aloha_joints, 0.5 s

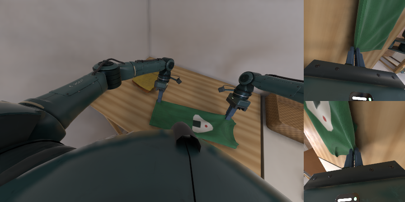R joints 84 40 -112 66 111 -90 -64, 455 -311 791, -47 5 -88, 88 -7 -47, 4. L joints 73 6 -90 48 96 -100 -52, 480 66 791, -46 4 -89, -88 7 46, 5. Torso joints 356. Base. Head 14 53. Camera 101 18 1276, 59 15 -79, 25 -97 0
[1.281, 0.107, -1.566, 0.829, 1.669, -1.742, -0.915, 0.05, 1.474, 0.707, -1.957, 1.145, 1.936, -1.566, -1.115, 0.04, 0.356, 0.000, 0.000, 0.000, 0.248, 0.919]

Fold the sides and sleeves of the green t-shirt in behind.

[1.279, 0.091, -1.566, 0.793, 1.670, -1.749, -0.935, 0.06, 1.464, 0.688, -1.953, 1.104, 1.946, -1.583, -1.138, 0.00, 0.356, 0.000, 0.000, 0.000, 0.248, 0.918]
